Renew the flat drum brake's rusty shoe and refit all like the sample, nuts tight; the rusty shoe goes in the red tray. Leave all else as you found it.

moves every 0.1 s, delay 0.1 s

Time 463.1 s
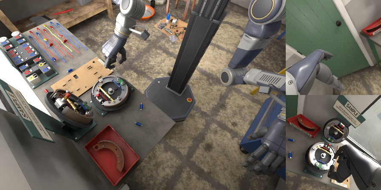C562 R474617349500600500424500436012t517528607i517566608m507544574r490540566l478539559e447565430 L593619262483596476556529577096t515512623i521394624m504394625r487393622l472396602e614630348

done
